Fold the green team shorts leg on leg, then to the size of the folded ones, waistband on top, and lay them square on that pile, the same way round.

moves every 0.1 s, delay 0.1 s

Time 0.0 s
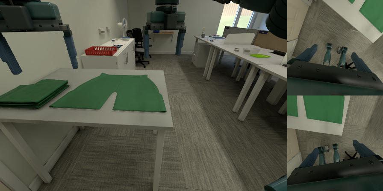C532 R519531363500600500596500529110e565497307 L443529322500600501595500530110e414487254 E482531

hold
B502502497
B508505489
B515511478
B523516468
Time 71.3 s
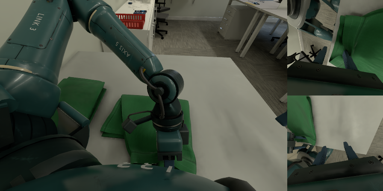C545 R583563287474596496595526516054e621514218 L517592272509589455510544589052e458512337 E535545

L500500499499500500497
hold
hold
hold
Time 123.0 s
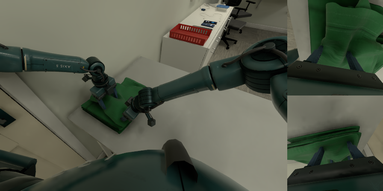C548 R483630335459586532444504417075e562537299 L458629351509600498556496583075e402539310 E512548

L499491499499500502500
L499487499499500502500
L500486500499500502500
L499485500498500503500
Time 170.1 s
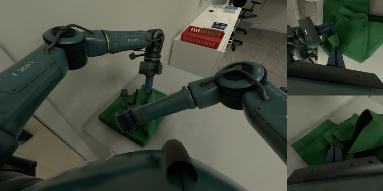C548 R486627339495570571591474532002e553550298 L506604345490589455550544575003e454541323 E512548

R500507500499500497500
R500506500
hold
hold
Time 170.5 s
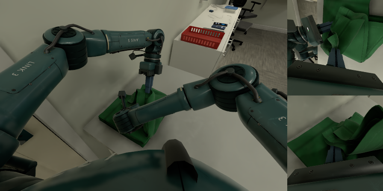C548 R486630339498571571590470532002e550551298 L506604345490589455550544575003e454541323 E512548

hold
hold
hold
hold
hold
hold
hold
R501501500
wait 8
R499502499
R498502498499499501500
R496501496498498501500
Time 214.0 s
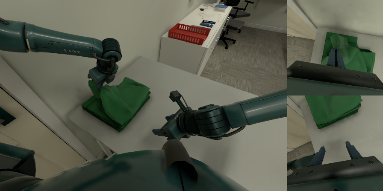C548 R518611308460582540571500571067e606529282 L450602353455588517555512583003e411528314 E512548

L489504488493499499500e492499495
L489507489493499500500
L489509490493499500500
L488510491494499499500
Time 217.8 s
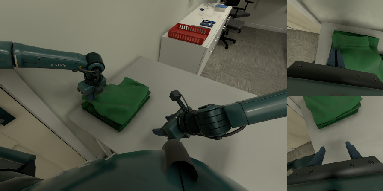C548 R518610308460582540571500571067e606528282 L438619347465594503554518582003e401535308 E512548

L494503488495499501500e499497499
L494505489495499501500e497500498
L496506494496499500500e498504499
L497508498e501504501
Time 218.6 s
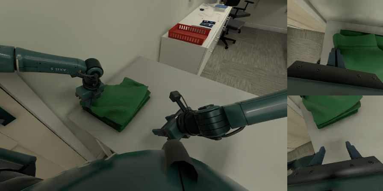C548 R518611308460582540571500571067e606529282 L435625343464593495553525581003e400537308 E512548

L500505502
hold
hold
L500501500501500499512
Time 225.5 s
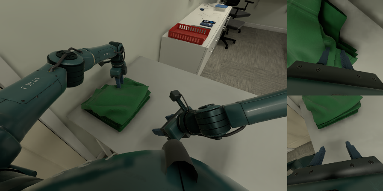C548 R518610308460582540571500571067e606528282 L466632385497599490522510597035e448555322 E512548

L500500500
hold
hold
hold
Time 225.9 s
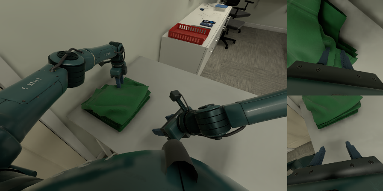C548 R518610308460582540571500571067e606528282 L466632385497599490522510597035e448556321 E512548

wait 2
L501501499
L501501499502500499500
L500501499504500498493
L499502498504500498500
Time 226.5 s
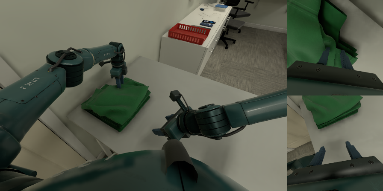C548 R518610308460582540571500571067e606528282 L466632385498600491522509597035e446555322 E512548

L499502497503500499490
L499501497502500500493
L499502498500500500490
L500502498
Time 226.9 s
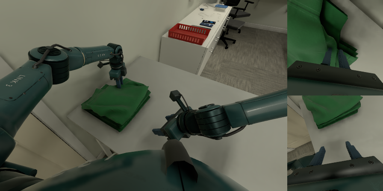C548 R518610308460582540571500571067e606528282 L466632384500600496523504597021e437552322 E512548

L500502498500500500492
L499502498500500500492
L498502498
hold
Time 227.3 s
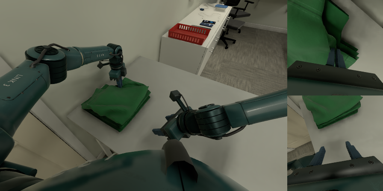C548 R518610308460582540571500571067e606528282 L466632384500600496523504597006e436552322 E512548

L499503499
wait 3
L499500499
L499499499
L500497501
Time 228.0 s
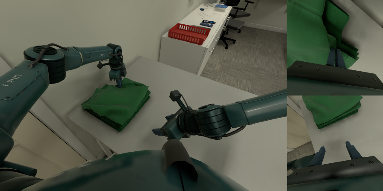C548 R518610308460582540571500571067e606528282 L466632383500600496523504597005e436552322 E512548

L501495503
L502493505500500500495
L502492506
L502492505
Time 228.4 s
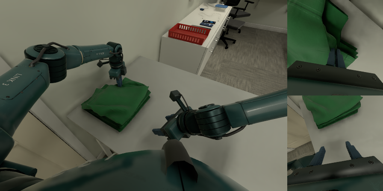C548 R518610308460582540571500571067e606528282 L466630384500600496523504597003e437551322 E512548

L502494504
L501496502
hold
hold
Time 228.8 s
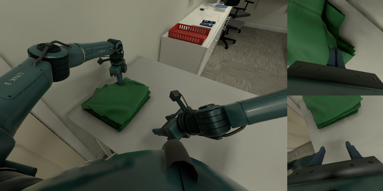C548 R518610308460582540571500571067e606528282 L467627385500600496523504597003e439551322 E512548

hold
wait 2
L500502499
L499504497
L499505496500500501500
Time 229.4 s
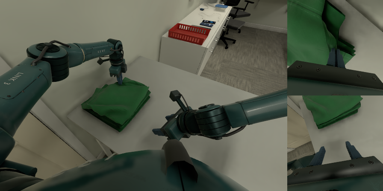C548 R518610308460582540571500571067e606528282 L467628385500600496523504597003e438550322 E512548

L499505496
L499506497499500501500
L499507498
L500506499498500500500
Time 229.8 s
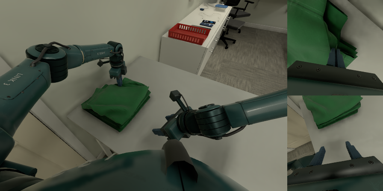C548 R518610308460582540571500571067e606528282 L466630384499600495522505597003e437551322 E512548

L500505499
L500503499
hold
hold
hold
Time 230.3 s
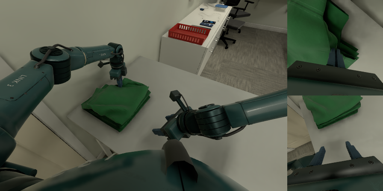C548 R518610308460582540571500571067e606528282 L466632384499600494523506597003e439553322 E512548

L500501501499500501510
L500501502498500501500
L501501502497500500512
L501501503497500500500
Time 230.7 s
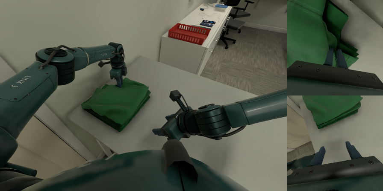C548 R518610308460582540571500571067e606528282 L466632384498600493522508597013e442554322 E512548

L501501503498500501508
L501500503
L501500503500500500506
L501501503
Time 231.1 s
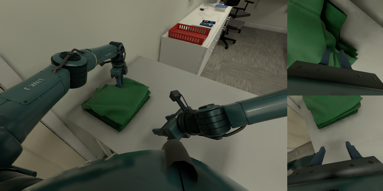C548 R518610308460582540571500571067e606528282 L466632385497599489522511597033e450556321 E512548

L500501503
hold
hold
hold
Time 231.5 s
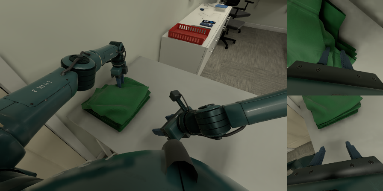C548 R518610308460582540571500571067e606528282 L466632386498599489522511597034e456558320 E512548

hold
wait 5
L500501502503500500500
L500500501506500499500
L499500498508500498500
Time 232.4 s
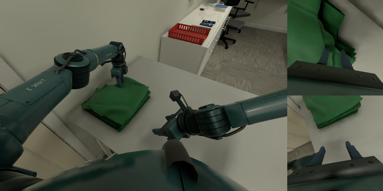C548 R518610308460582540571500571067e606528282 L466632387497600493522508597034e452557321 E512548

L499499498510500497497
L500498498512500497500
L499498498513500497494
L499499497513500497500
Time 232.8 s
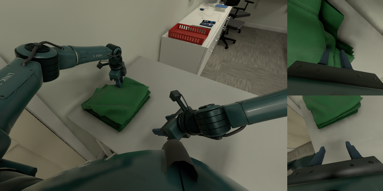C548 R518610308460582540571500571067e606528282 L466631386501600509522491597027e432550321 E512548

L500500496512500497500
L500500497508500498500
hold
hold
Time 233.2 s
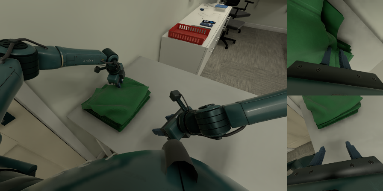C548 R518610308460582540571500571067e606528282 L466630385505597524521475594025e421547319 E512548

hold
L500502498499501500494
L500502496499501500488
L499503496
L499502497499500500484
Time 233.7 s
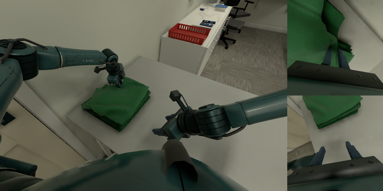C548 R518610308460582540571500571067e606528282 L466630385506597524522476594020e420546318 E512548

L499502496
L499502496
hold
L500501498
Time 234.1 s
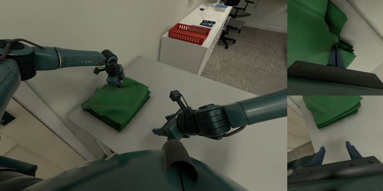C548 R518610308460582540571500571067e606528282 L466631383506597523522477595002e419546318 E512548

hold
hold
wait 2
L500499499
L500497499
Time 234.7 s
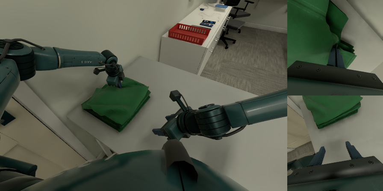C548 R518610308460582540571500571067e606528282 L466631382506597523522477595002e419546318 E512548

L500495501
L500493502
L501492501
L501493501
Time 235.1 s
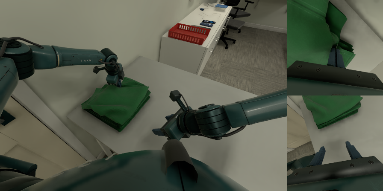C548 R518610308460582540571500571067e606528282 L466629382505597523522477595002e419545318 E512548

hold
hold
L500500500
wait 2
L500498500500500502500
L500496500499500504500
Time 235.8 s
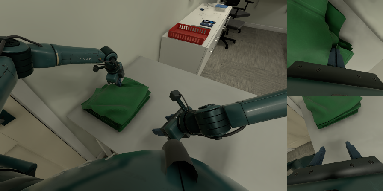C548 R518610308460582540571500571067e606528282 L466627383506597523522477595002e418545318 E512548

L501495500499499506500
L501494500499499507500
L500494500498499508500
L500494500498499508500
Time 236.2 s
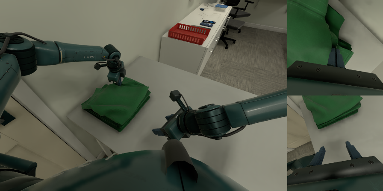C548 R518610308460582540571500571067e606528282 L466625383498598521523480595002e422543319 E512548

L500493500498498508500
L501492500498498509500
L501493499498499510500
L501493499498499510500
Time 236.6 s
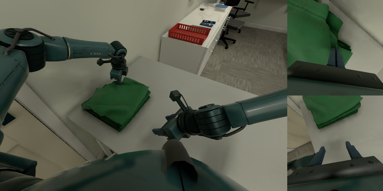C548 R518610308460582540571500571067e606528282 L467622382485597518523486596002e428541321 E512548

L501493499498499511500
L501494499498499511500
L501494499498499511500
L500494499498500510500
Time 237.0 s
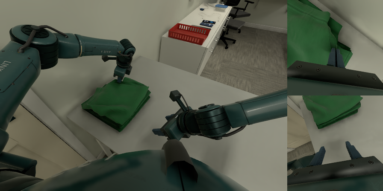C548 R518610308460582540571500571067e606528282 L467620382471595515523491597002e437540323 E512548

L500495499499500509500
L501496499499500509500
L501496500499500508500
L501497500499499506500
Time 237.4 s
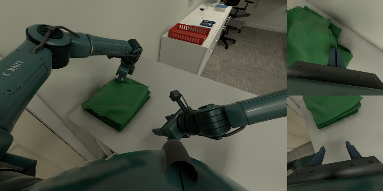C548 R518610308460582540571500571067e606528282 L467618382456589513523498597002e445540323 E512548

L500498499
L500499499500500501500
hold
hold
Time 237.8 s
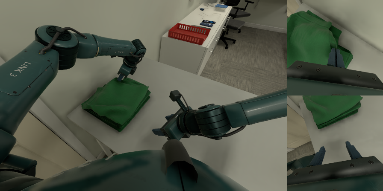C548 R518610308460582540571500571067e606528282 L467616381451587512523500597002e448541323 E512548

hold
L501499500500500502500
L502497500500500504500
L504495499500499505500
L504493499500499506500
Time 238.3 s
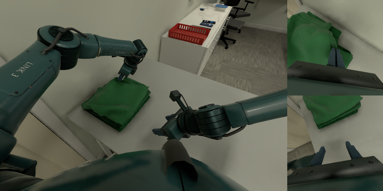C548 R518610308460582540571500571067e606528282 L468616381450586512523500597002e450541323 E512548

L504493499500499506500
L505493499500499507500
L505493499500499507500
L504493499500499506500
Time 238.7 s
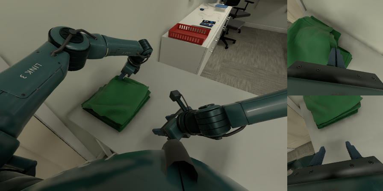C548 R518610308460582540571500571067e606528282 L470613381441580511521502598002e456542323 E512548

L503494499500499505500
L503495499500500504500
L502497499500500503500
hold
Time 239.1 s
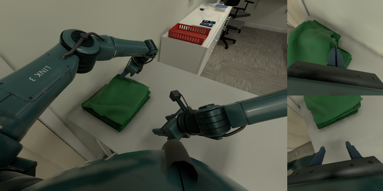C548 R518610308460582540571500571067e606528282 L471610380435575510519504598002e461543322 E512548

hold
hold
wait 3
L501501500500500497500
L502502499499500494500
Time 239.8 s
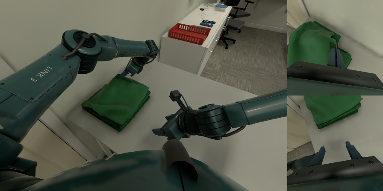C548 R518610308460582540571500571067e606528282 L471610380434574510519504598002e462543321 E512548

L504503498498501491500
L504504498498501490500
L504504498498501489500
L504505498497501489500
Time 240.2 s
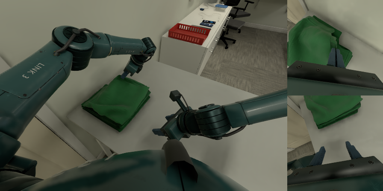C548 R518610308460582540571500571067e606528282 L472611380442581509521503598002e457541322 E512548

L505506499497501488500
L505506499497500488500
L504506498497499488500
L504507499498500489500
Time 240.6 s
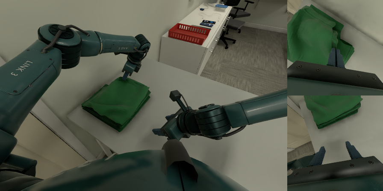C548 R518610308460582540571500571067e606528282 L475614379459591506522503597002e450540323 E512548

L504507499498500489500
L503507499497500490500
L503507499497499490500
L503506499498499491500
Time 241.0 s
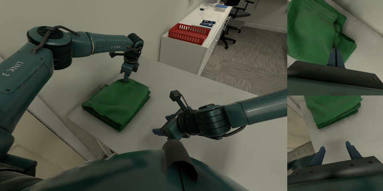C548 R518610308460582540571500571067e606528282 L476617379474596503523503597002e444541323 E512548

L503505499499500493500
L502504499499500494500
L501502500
L500501500499500499500
